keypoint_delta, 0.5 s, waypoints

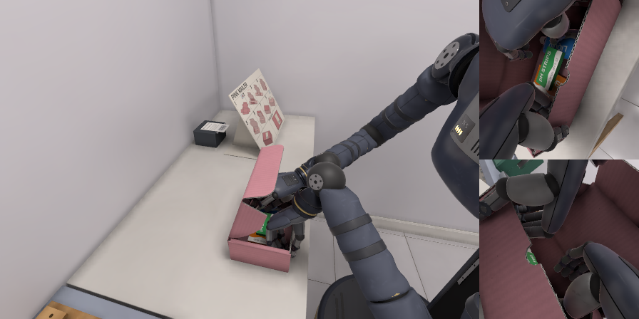R 47 496 470, -59 81 1, -72 -52 -47, 38, tips 14 22 123, 21 75 125, 4 75 125, -12 75 122, -27 78 109. L 101 513 344, 6 90 -42, 76 -32 -57, 0, tips 15 -38 124, 20 -54 124, 4 -49 122, -13 -53 122, -23 -59 110. Base. Camera 543, -2 56 83, 100 4 0

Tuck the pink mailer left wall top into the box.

R495504483505506503491494493t503491502i500500500m500500500r500500500l500500500 L499504499505498499498501504t503471486i500520490m500501499r500502499l476496500 B500500500
